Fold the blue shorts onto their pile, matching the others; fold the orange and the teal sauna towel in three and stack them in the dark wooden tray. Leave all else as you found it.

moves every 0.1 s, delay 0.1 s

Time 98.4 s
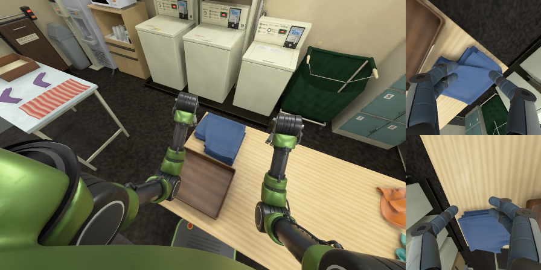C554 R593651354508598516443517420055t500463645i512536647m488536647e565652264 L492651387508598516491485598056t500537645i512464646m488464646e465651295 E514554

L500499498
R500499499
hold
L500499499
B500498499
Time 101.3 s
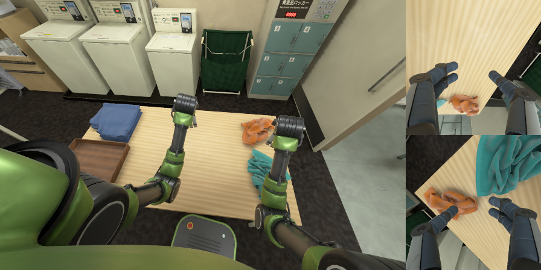C555 R591651350508598516443517420055t500463645i512536647m488536647e562653258 L490651382507599516491485598056t500537645i512464646m488464646e462651289 E514554

B492463485
B493469487
B495476490
B496482493
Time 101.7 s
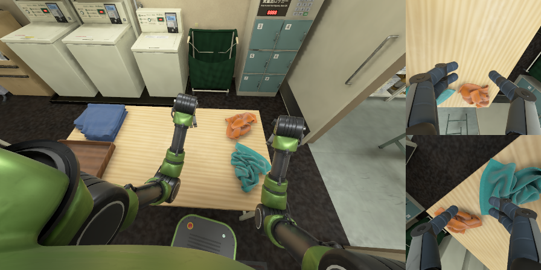C555 R592651350508598516443517420055t500463645i512536647m488536647e563653258 L490651382507598516491485598056t500537645i512464646m488464646e463651290 E514554

B498489496
hold
hold
hold
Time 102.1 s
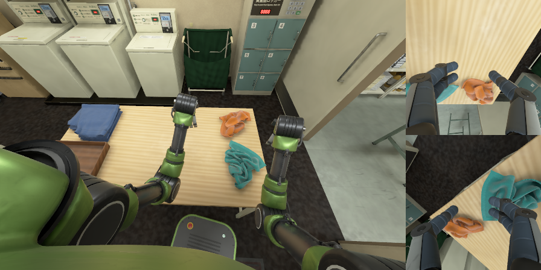C555 R591651350508598516443517420055t500463645i512536647m488536647e563653259 L490651383507598516491485598056t500537645i512464646m488464646e463651290 E514554

R499498499 L499498499
R501492498e502489508 L500492498e502489508
R501484498e502480507 L501484498e502480507
R500476498e502473508 L500476498e502472508
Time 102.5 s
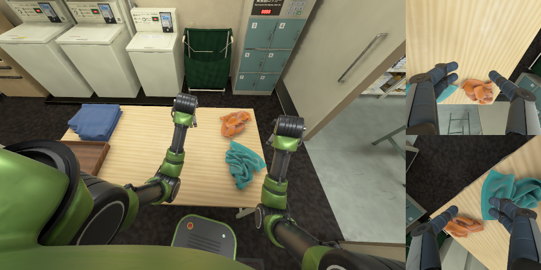C555 R592651350508598516443517420055t500463645i512536647m488536647e564653258 L491651382508598515491485598056t500537645i512464646m488464646e464651290 E514554

R499470498e502470510 L499470498e503469510
R499469498e502470511 L499469498e503469511
R499472499e502470510 L500472499e503470510
R500474499e502471509 L500474499e503471509
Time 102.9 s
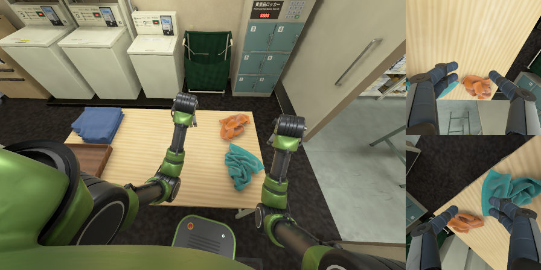C555 R592650350508598516443517420055t500463645i512536647m488536647e564653259 L491649382508598516491485598056t500537645i512464646m488464646e464651290 E514554

R500476499e502472508 L500476499e502471508
R500476499e502472508 L499476498e502471507
R499475499e502471508 L499476498e502471508
R499476499e502471508 L500476498e502471508
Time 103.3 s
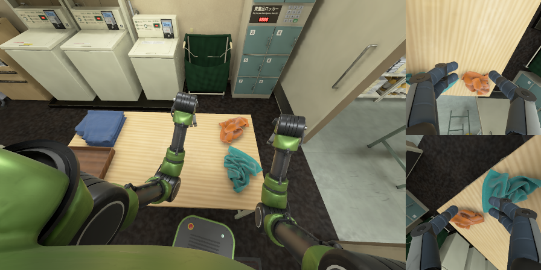C555 R592649350508598516443517420055t500463645i512536647m488536647e564653259 L491649382508598516491485598056t500537645i512464646m488464646e464651290 E514554

R499480498e501472506 L500480499e502472506
R500488498e501478504 L500487499e501478505
hold
hold
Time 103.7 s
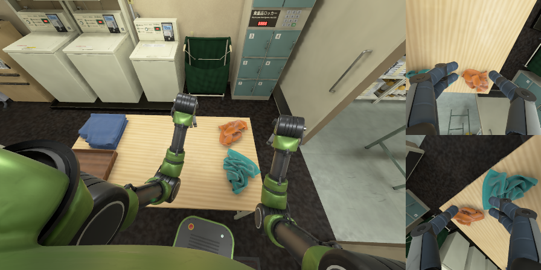C555 R592651350508598516443517420055t500463645i512536647m488536647e563653258 L491651382508598516491485598056t500537645i512464646m488464646e463651289 E514554

hold
hold
hold
hold
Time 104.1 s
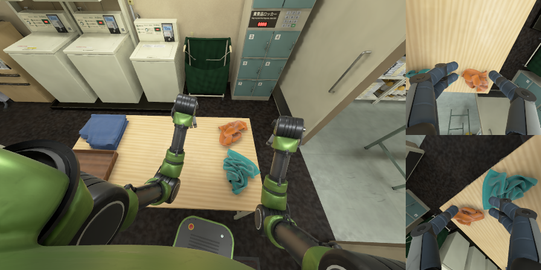C555 R592651350508598516443517420055t500463645i512536647m488536647e563653257 L490651382508598516491485598056t500537645i512464646m488464646e463652289 E514554

E491502
E470506
E450510
E443511
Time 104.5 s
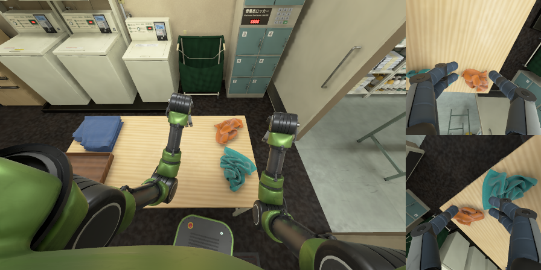C556 R584651356507598516449517416055t500463645i512536647m488536647e562653262 L480651381507598516484485598056t500537645i512464646m488464646e460651286 E510555

E457508
hold
hold
hold
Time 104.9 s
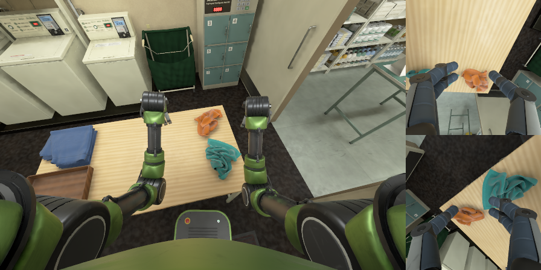C558 R561651368504598517464517408055t500463645i512536647m488536647e556652272 L455650375504598517467485593056t500537645i512464646m488464646e451651278 E500557

hold
R500500499
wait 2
B505500500
B514502499
B525504499
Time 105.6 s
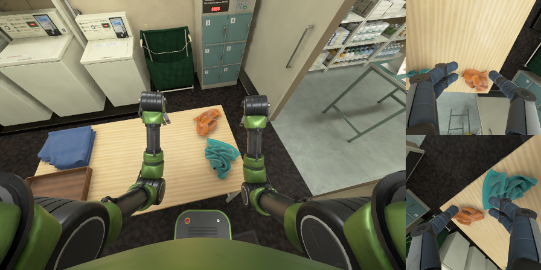C558 R560650369504598517465518408055t500463645i512536647m488536647e556652273 L454650375504598517467485593056t500537645i512464646m488464646e451651279 E500557

B534506499
B541507499
B546508498
B547508498
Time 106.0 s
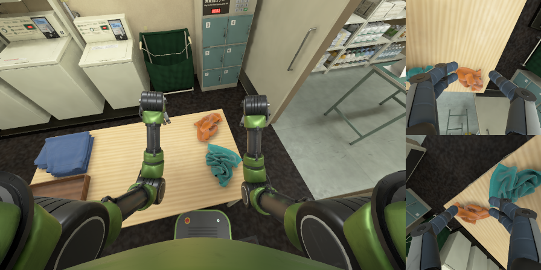C558 R560651370504598517465517408055t500463645i512536647m488536647e555652273 L454651376504598517467485593056t500537645i512464646m488464646e451651279 E500557

B545508499
B541507499
B535506499
B527505499
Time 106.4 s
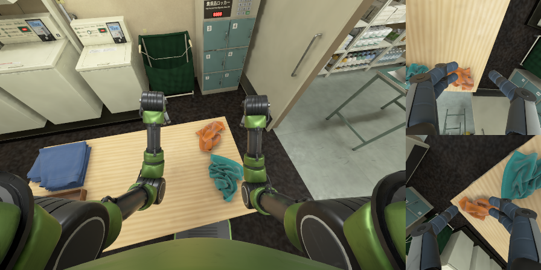C558 R562650370505598517465518408055t500463645i512536647m488536647e560652275 L456650376504598517466485593056t500537645i512464646m488464646e455650281 E500557

B517503499
B507501499
hold
hold
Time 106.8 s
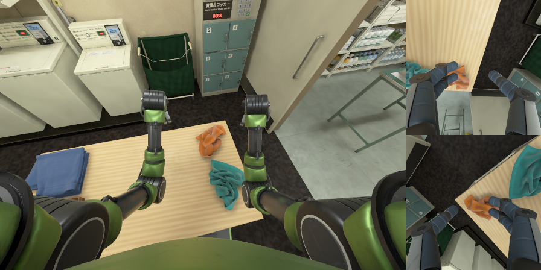C558 R561651371504599517465517408055t500463645i512536647m488536647e556652275 L455650378503599517467485593056t500537645i512464646m488464646e452650281 E500557

hold
hold
hold
hold
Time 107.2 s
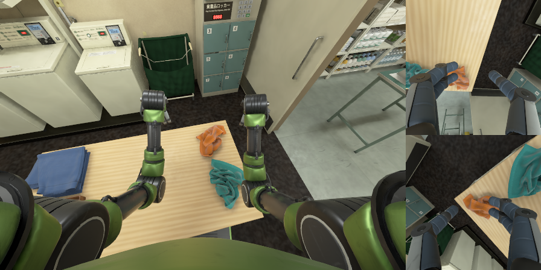C557 R562650373504598517465518408055t500463645i512536647m488536647e558652278 L455650379504598517467485593056t500537645i512464646m488464646e453650284 E500557

hold
hold
hold
hold
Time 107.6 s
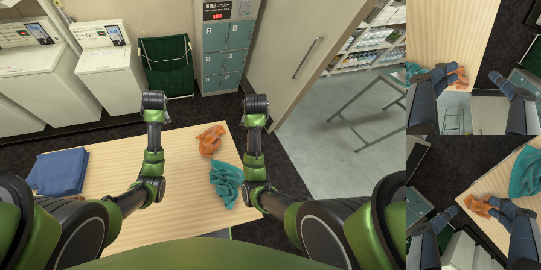C557 R561651372504598517465517408055t500463645i512536647m488536647e557652277 L455650379504598517467485593056t500537645i512464646m488464646e452650283 E500557

hold
hold
R501502499 L501502499
R501509498e499508503 L501508498e499508503
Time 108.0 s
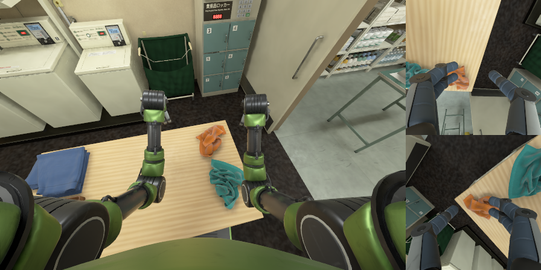C557 R561651372504598517465517408055t500463645i512536647m488536647e557652277 L455650379504598517467485593056t500537645i512464646m488464646e453650283 E500557

R501518498e499517503 L501517498e499517503
R501524498e499524504 L501524498e499524503
R501524499e499524505 L501523499e499524504
R501518500e499518505 L501518500e499518504
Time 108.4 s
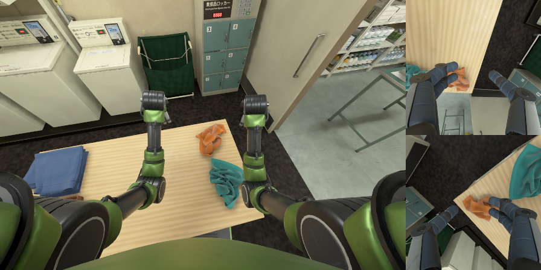C557 R561651372504598517465517408055t500463645i512536647m488536647e557652277 L455651379504598517467485593056t500537645i512464646m488464646e452650283 E500557

hold
hold
L501500498
R501501498
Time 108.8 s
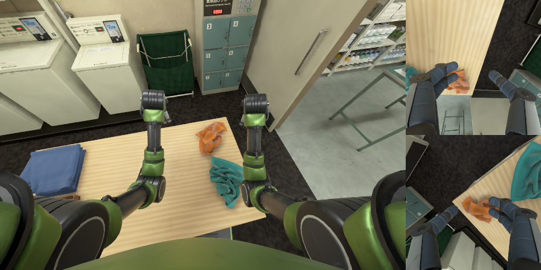C557 R561650372504598517465517408055t500463645i512536647m488536647e557652278 L455650379504598517467485593056t500537645i512464646m488464646e452650283 E500557

hold
hold
R500501502500499500500t500506500i500494500m500494500 L509501497t500494500i500505500m500505500
R498503505499499500500i500496500m500496500 L517502495499499500500t500490500
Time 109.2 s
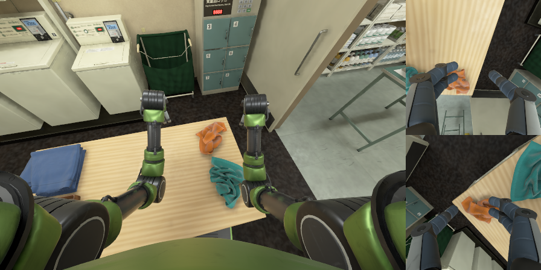C557 R561651373504598517465517408055t500463645i512536647m488536647e557652278 L455650379504598517467485593056t500537645i512464646m488464646e452650283 E500557

R496505510499498500500t500507499i500495499m500495499 L527504493498498499500t500495500i500505500m500505500
R494508514498497501500t500503500i500497500m500497500 L535506492497497499500t500495500i500505500m500505500
R493512518497496501500t500505500i500495500m500495500 L543510490497496498500t500497500i500505500m500505500
R491515520497495501500i500495500 L548513489497495498500t500499500i500501500m500501500
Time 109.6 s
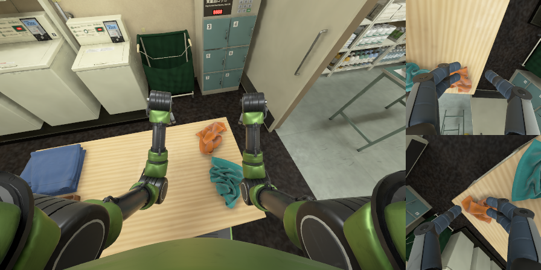C557 R560652376504599516467516407044t500470645i512531646m488531646e557651280 L463652377504599515465487593043t500530645i512470647m488469647e455650283 E500557

R491518521497495501500t500504500i500495500m500495500 L549516488496495498500t500494499i500504499m500504499
R491521520497495501500i500498500m500498500 L548518489496495498500t500499500i500502500m500502500
R491523519497494501500t500511497i500492498m500492498 L545520490496495498500t500495499i500504499m500504499
R492525518497494501500t500501500i500498500m500498500 L542522490496495498500t500502501i500500501m500501501
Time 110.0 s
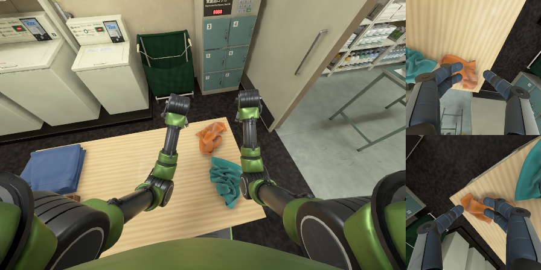C557 R556658383502599512472512405035t500474645i512526647m488526646e556648285 L479657373506599511459492591035t500526645i512474646m488473646e461650281 E500557

R492526517497495501500t500505499i500495499m500495499 L538523491496495497500
R492528516497495501500t500496502i500502501m500502501 L535524491496495497500
R493530515497495500500t500497501 L532525492496495497500t500501500
R493530514497495500500m500502501 L529526493496495498500
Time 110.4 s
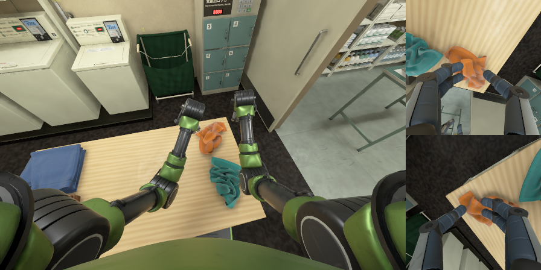C557 R553668390500600507479507403026t500479644i512522646m488522646e555647288 L493665370508599506453498588036t500527646i512473647m488474647e465650280 E500557

R494532513497495501500 L525527494497495498500
R494533511498494501500 L522529494498495498500
R495537510498494500500 L519532495499495498500
R495539509498494500500 L517535495499495498500
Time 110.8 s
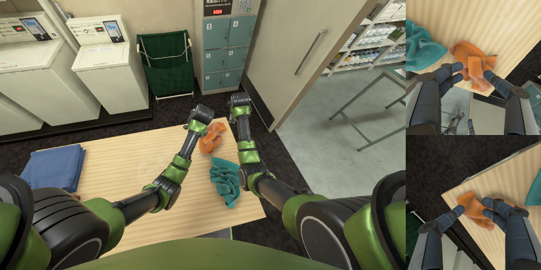C557 R550679395499600503485503401031t500475645i512524647m488524647e555645291 L502675367510599503448503585036t500527646i512473647m488474647e467650279 E500557

R496540507499495500500 L514535496499495498500
R497536506499496500500 L510532497500496498500
R498530504500497500500 L507526497500497498500
R499522502500498500500 L505519498
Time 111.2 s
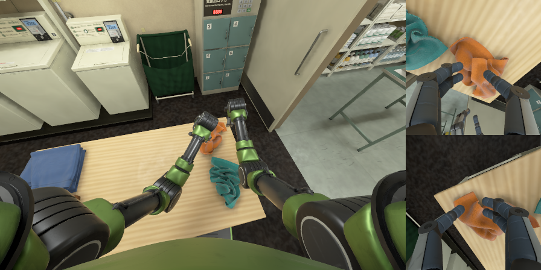C557 R549693398500600500491500400032t500475645i512524647m488524647e555644293 L507687366512599502443505582036t500527646i512473647m488474647e467650277 E500557

R499513500 L503511498500498499500
R500505499500499500500
hold
hold
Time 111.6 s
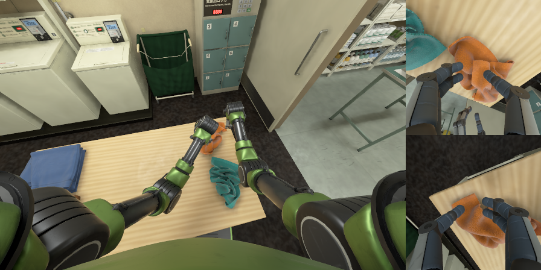C557 R548699399500600500493500400032t500475645i512524647m488524647e554643294 L508692366513599502441506580036t500527646i512473647m488474647e467651276 E500557

hold
hold
hold
R502500499
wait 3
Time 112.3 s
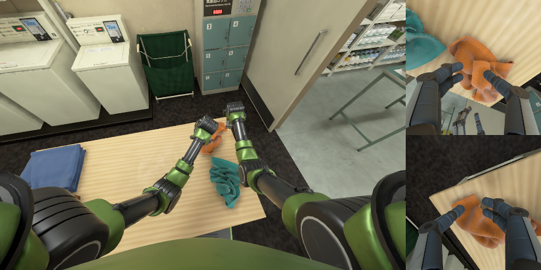C557 R548699399500600500494500400032t500475645i512524647m488524647e555643294 L508692366513599502441506580036t500527646i512473647m488474647e467651276 E500557

R501500498 L502500499501502501500t500504500i500497500m500496500
L502500500502505501500t500505500i500496500m500495500
L503500500503508502500
L503500500504511502500
L504501500504514503500
